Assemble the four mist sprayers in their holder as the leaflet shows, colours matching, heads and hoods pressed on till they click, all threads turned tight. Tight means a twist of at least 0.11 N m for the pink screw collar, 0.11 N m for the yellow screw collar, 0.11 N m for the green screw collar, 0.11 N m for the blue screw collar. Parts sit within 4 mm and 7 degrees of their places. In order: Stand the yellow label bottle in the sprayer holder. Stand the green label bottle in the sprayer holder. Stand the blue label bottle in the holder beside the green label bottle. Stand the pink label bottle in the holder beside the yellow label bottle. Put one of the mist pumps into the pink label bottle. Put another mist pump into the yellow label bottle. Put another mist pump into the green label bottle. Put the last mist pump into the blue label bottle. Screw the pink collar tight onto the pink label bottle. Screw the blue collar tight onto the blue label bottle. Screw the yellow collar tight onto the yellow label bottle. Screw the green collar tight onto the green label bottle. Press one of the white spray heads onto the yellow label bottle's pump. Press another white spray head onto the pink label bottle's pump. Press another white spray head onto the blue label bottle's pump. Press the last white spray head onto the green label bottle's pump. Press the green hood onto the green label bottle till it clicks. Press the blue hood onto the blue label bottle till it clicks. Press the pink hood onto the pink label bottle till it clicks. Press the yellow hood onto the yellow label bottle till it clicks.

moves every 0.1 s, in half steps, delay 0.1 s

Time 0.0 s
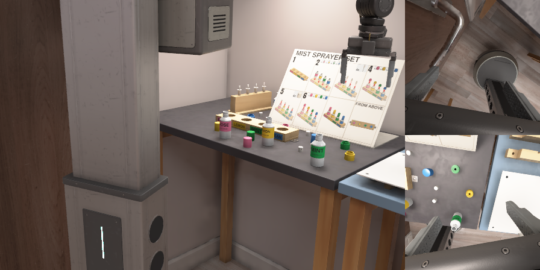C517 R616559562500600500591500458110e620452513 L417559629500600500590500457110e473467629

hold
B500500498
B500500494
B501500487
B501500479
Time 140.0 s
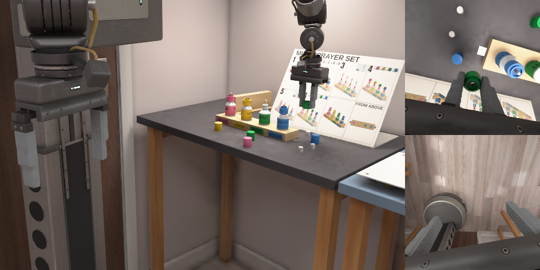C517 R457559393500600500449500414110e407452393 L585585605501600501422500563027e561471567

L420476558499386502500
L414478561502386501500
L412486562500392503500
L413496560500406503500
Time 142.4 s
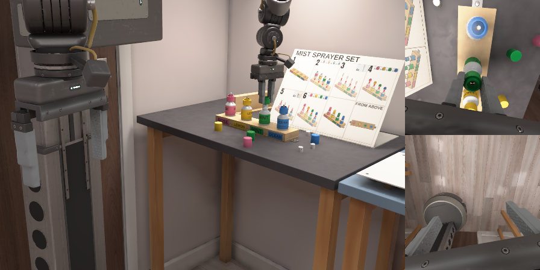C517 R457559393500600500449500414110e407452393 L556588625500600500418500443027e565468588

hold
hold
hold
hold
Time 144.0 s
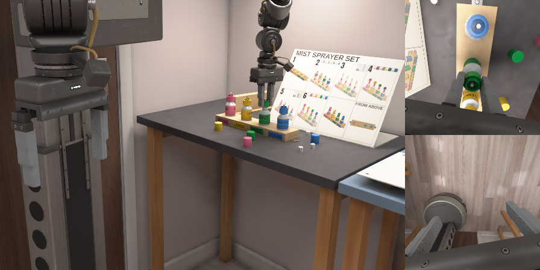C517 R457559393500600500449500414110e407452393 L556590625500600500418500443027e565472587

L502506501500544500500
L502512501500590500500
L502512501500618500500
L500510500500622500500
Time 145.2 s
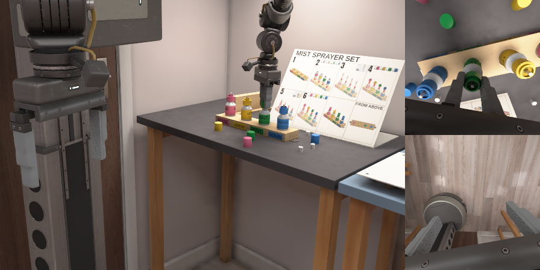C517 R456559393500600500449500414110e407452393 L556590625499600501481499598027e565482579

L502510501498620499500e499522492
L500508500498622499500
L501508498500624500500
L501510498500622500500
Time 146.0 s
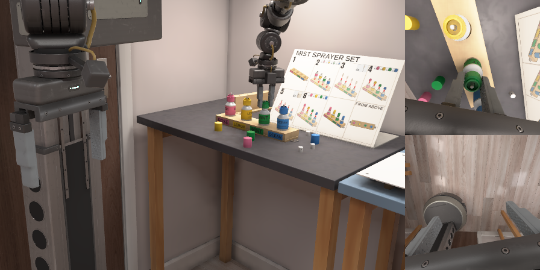C517 R456559393500600500449500414110e407452393 L555591625500600501599500515027e564490573

L500510500499622502500
L501508498500622500500
L500506500500622500500
L500504500500616500500e496518492
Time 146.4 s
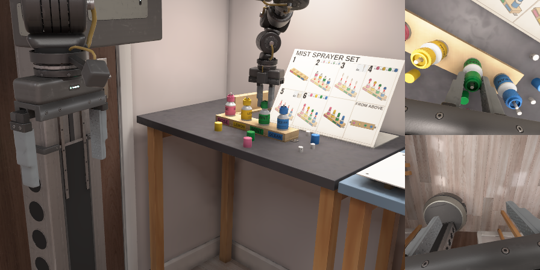C517 R456559393500600500449500414110e407452393 L555591625500600501580500439027e563494572

L500504500499578502500
L500502500499536502500
hold
hold
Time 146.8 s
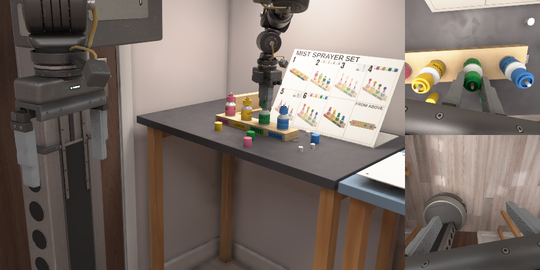C517 R457559393500600500449500414110e407452393 L555591625500600500545500411027e563496571

hold
L500502500500500500516
hold
hold
hold
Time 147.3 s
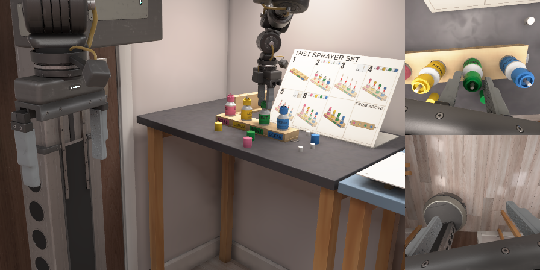C517 R457559393500600500449500414110e407452393 L555591625500600500545501410043e563496571

hold
hold
L500500500500474500500
L500498500500428500500
L500496500500388500500
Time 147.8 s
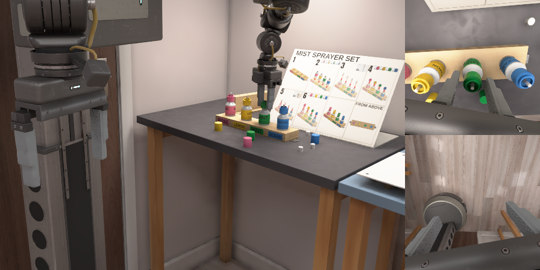C517 R457559393500600500449500414110e407452393 L555591625500600500549500413043e563496571

L500498500500370500500e505474512
L500500500500366500500
L500500500500366500500
L500500500500368500500
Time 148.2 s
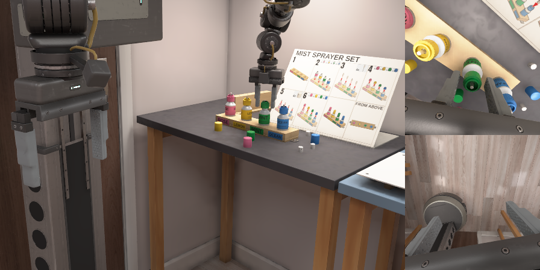C517 R457559393500600500449500414110e407452393 L556591625500600500596500472043e563492573

L500500500500370500500
L500500500500368500500e504474514
L500498500500368500500
L500498500500368500500
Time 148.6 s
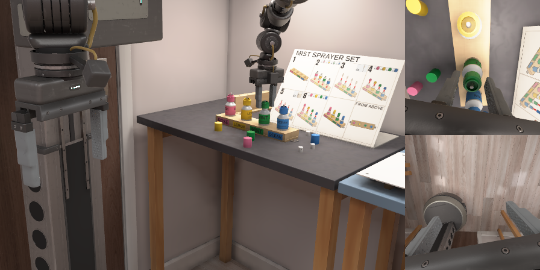C517 R457559393500600500449500414110e407452393 L556591625500600500583500556043e564489575

L499500502500368500500
L500500500500368500500
L500500500502366501500e503480515
L500500500500368500500
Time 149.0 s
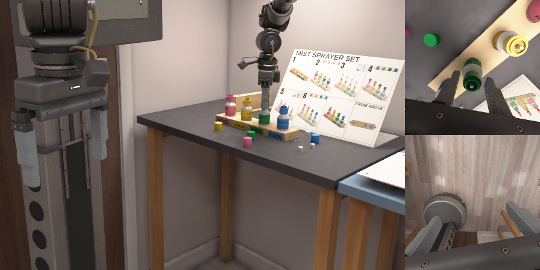C517 R457559393500600500449500414110e407452393 L555591625500600500511500599043e565484577

L502500501500368500500
L500500500500368500500
L500500500500368500500e501476517
L500500500500368500500
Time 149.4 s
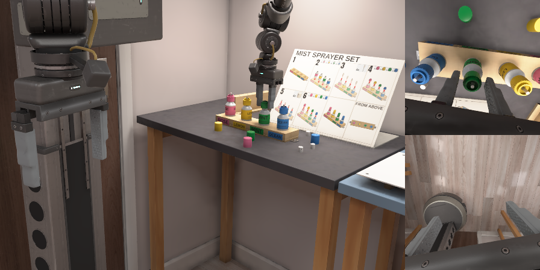C517 R457559393500600500449500414110e407452393 L556591625500600500430500572043e565480580

L500500500499368502500
L500498500499368502500
L500500500499368502500
L500500500502394501460
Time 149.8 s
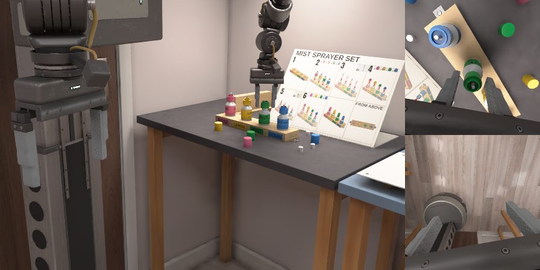C517 R457559393500600500449500414110e407452393 L556591625500600500400500493043e565476584

L500500500502442501460
L500498500500482500460
L500500500500498500464
hold
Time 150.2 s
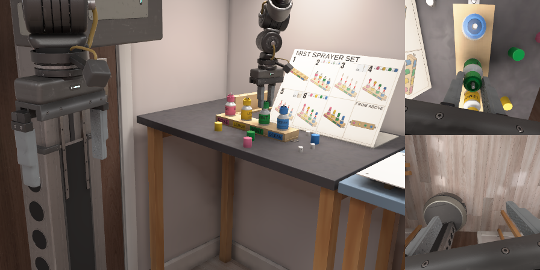C517 R457559393500600500449500414110e407452393 L556591625500600500415500447027e565474585

hold
L500502500500526500500e500500500
L500508500500572500500
L500510500500612500500
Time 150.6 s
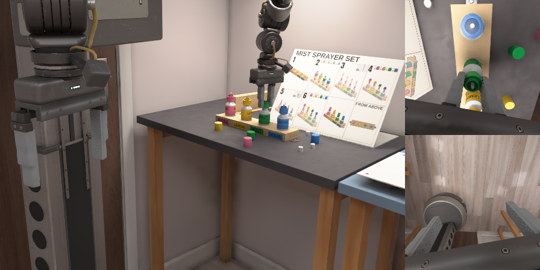C517 R457559393500600500449500414110e407452393 L556591625500600500410500456027e565474585

L500510500500630500500
L500510500500632500500
L502510501500634500500e499528486
L502510501499632502500e500524487
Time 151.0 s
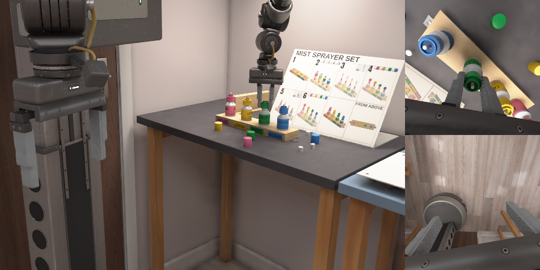C517 R456559393500600500449500414110e407452393 L555591625500600501407500537027e565479582

Re503496500 L502510501499632502500e499526486
L502510501500632500500e500532482
L500510500500634500500e497532482
L500510500500634500500e497532482
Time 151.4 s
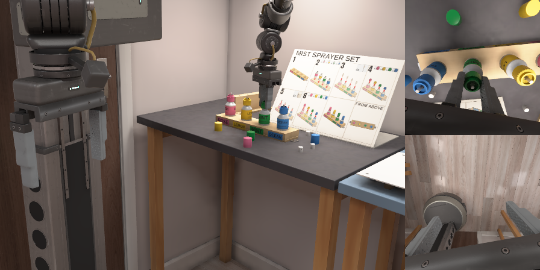C517 R456559393500600500449500414110e407452393 L556591625500600500468500595027e565482579

L500510500500634500500e496530489
L502510501500632500500
L502510501500634500500
L502510501500634500500
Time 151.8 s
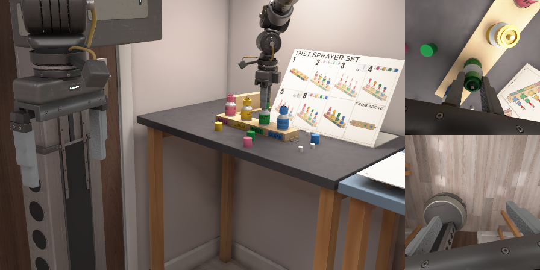C517 R456559393500600500449500414110e407452393 L555591625500600501553499585027e564487576

L502510501500632500500
L502510501500634500500e496526489
L502510501500632500500e497522495
L502510501498634499500
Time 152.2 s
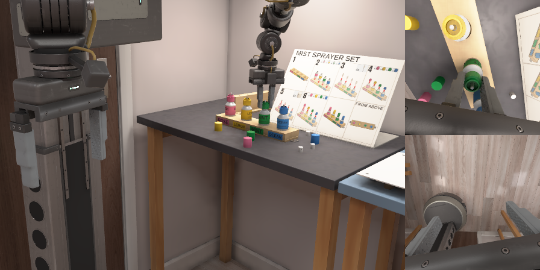C517 R456559393500600500449500414110e407452393 L555591625500600501599500514027e564492573

L502510501500632500500
L502508501500632500500
L500506500500634500500
L500504500500608500500
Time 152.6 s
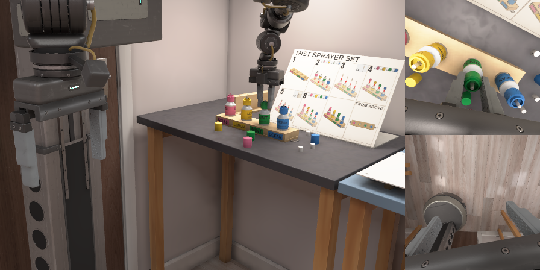C517 R456559393500600500449500414110e407452394 L556591625500600500575500434027e563495571

L500504500500562500500
hold
hold
hold
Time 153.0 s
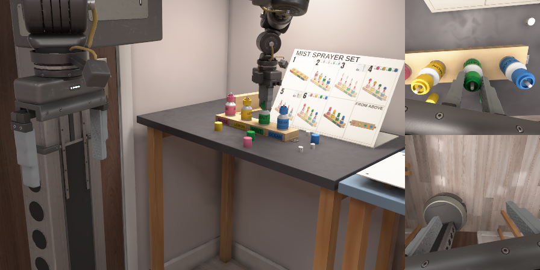C517 R456559393500600500449500414110e407452394 L556591625500600500545500411027e562498570

L500500500
hold
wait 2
L500500500500500500517
hold
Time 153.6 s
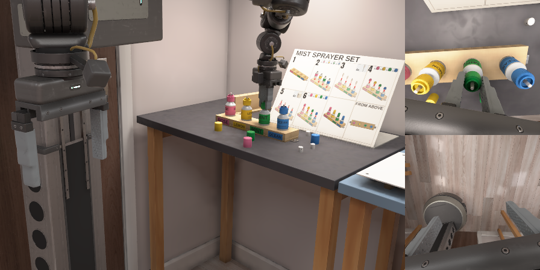C517 R457559393500600500449500414110e407452394 L556591625500600500545500411027e562498570

hold
hold
hold
hold
L499498502500482500500e505480510
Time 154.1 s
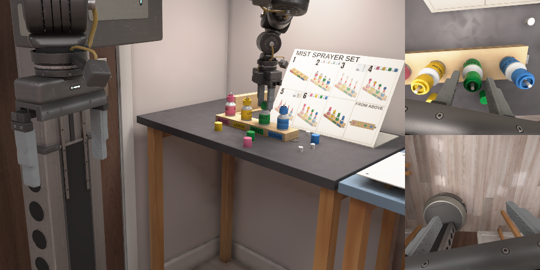C517 R457559393500600500449500414110e407452394 L556591625500600500545500411044e562498570

L500494500500438500500e509458518
L500490500500398500500
L500488500500378500500
L500486500500372500500
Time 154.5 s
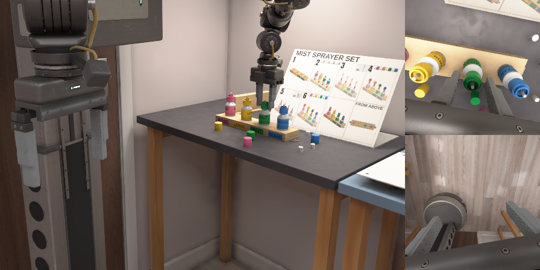C517 R457559393500600500449500414110e407452394 L556590625500600500573500431044e563492572

L500484500500372500500
L500486500500370500492
L500490500500372500500
L500496500500372500500
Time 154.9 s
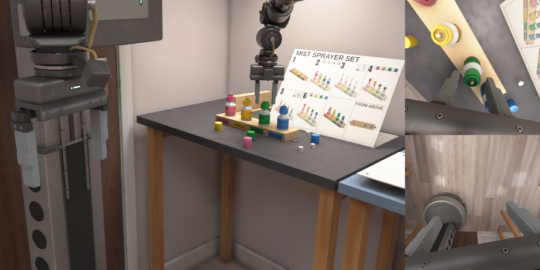C517 R457559393500600500449500414110e407452394 L556587625500600500600500509044e564487574

L500500500500372500500
L500500500500372500500
L499500502500370500500
L500500500500372500500e503476515
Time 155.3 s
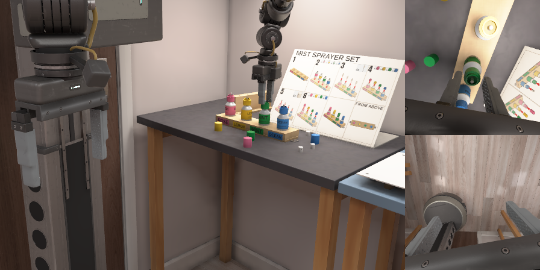C517 R457559393500600500449500414110e407452394 L556587625500600500559500581036e564484575

L500500500500370500500
L500500500500372500500
L500500500500372500500
L500498500500372500500
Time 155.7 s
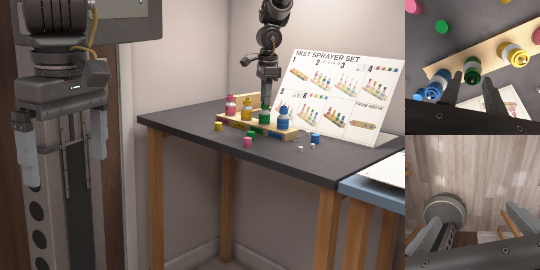C517 R457559393500600500449500414110e407452393 L556587625500600500478500598036e565480578

L500498500500372500500
L499500502500370500500
L500500500500370500500
L500500500500370500500e500478516
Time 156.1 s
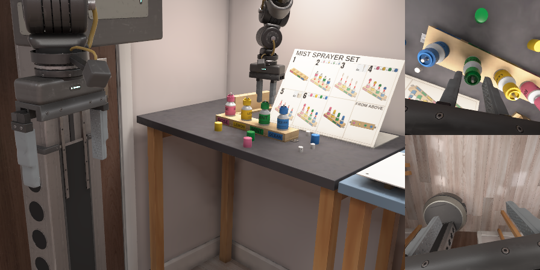C517 R457559393500600500449500414110e407452393 L556587625500600500412500548036e565477580

L500500500500372500500
L500500500500388500465
L500500500499432502500
hold
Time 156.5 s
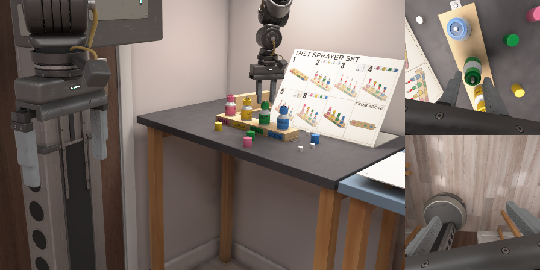C517 R457559393500600500449500414110e407452394 L556587625500600500405500468036e565473583

L500500500
hold
hold
L500502500500516500500
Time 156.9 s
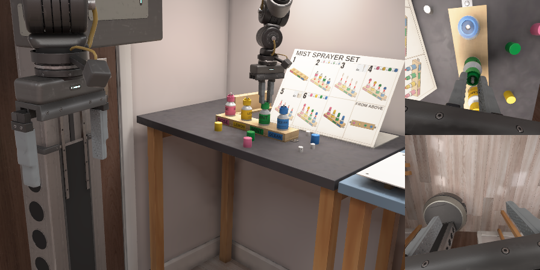C517 R457559393500600500449500414110e407452394 L556587625500600500409500457020e565473584

L500506500501558498500
L500508500501596498500
L500508500500618500500e500522487
L502508501500622500500e500522487
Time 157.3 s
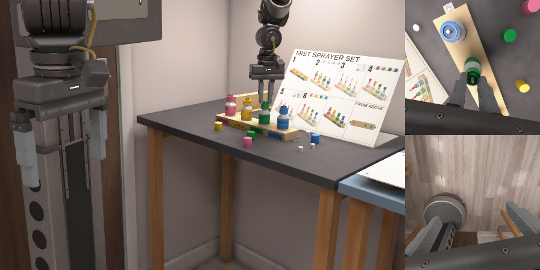C517 R456559393500600500449500414110e407452393 L555587625500600500400500497020e565475582

L502508501500624500500e500522484
L502508501500624500500e499524489
L500508500500622500500
L500508500500622500500
